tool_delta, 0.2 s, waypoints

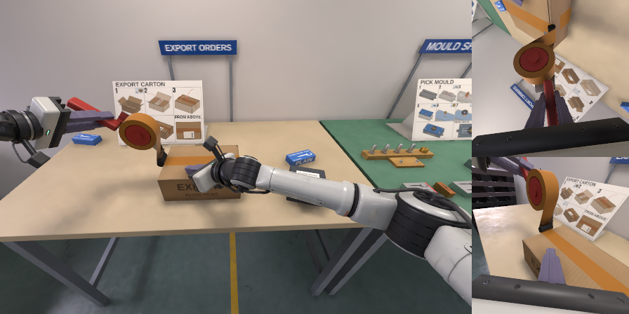R -148 400 449, -66 48 58, 66 0 75, 0. L -391 254 514, 35 34 87, -66 75 -2, 22. Base. Head 4 38. Camera 1371, 0 61 79, 100 0 0

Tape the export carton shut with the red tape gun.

R492502504500498501500 L517507512499502501479 B500500500 E500499
